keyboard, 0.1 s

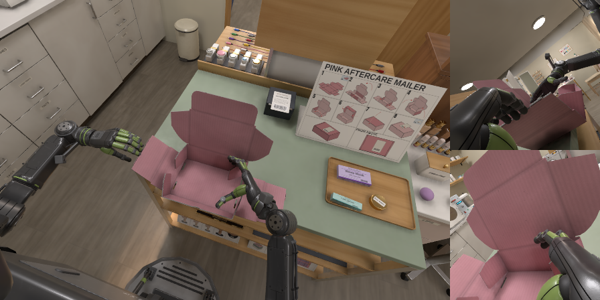R 22 631 301, -90 37 21, 23 1 97, 96, tips 15 -36 107, 21 130 107, 4 130 108, -14 131 104, -31 126 82. L -282 651 395, 76 62 -16, -61 78 12, 73, tips 15 -3 124, 21 -91 126, 4 -90 126, -12 -91 121, -28 -93 108. Base. Camera 1580, 5 83 55, 100 -5 0

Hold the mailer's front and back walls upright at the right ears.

R> d2 f1 s2 little 0 -1 2 L> d11 r4 s4 e1 j1 x1
